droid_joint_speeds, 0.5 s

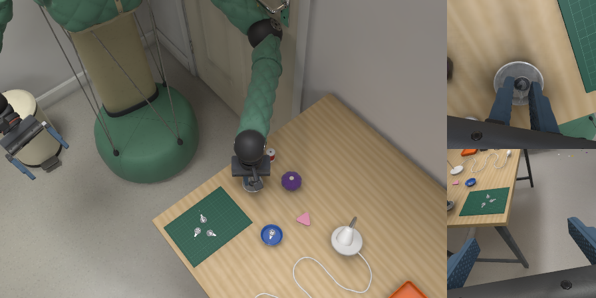R joints 1 36 10 138 -133 74 5, 640 -346 257, 79 33 -51, 37 -93 -2, 110. L joints 50 24 -48 82 -130 103 10, 878 149 37, -1 -1 -100, -49 -87 1, 19. Torso joints 724. Camera 1488 -156 1347, -49 19 -85, 47 88 -8

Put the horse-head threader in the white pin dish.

[0.00, 0.00, 0.00, 0.00, 0.00, 0.00, 0.00, 0.00, -0.02, 0.00, -0.02, -0.01, -0.03, -0.05, -0.01, 0.84, -0.001]
